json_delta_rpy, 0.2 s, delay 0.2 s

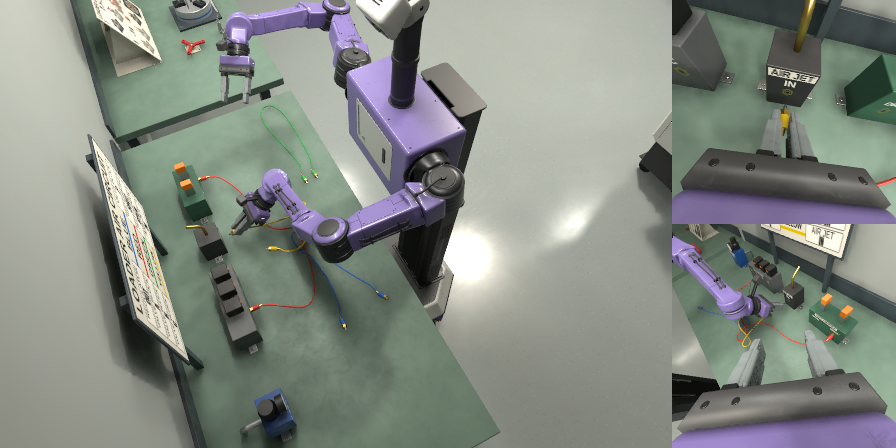R 412 -360 1169, 45 67 -59, 83 -56 -1, 56. L 560 -90 916, 76 0 -65, 1 -100 0, 12. Base. Camera 545 753 2155, -18 -49 -85, -90 43 -5

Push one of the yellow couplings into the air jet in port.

{"left": {"position": {"x": 6.5, "y": -1.0, "z": -0.5}, "rotation": {"roll": -0.1, "pitch": -3.0, "yaw": -0.6}, "grip": 0.00}}
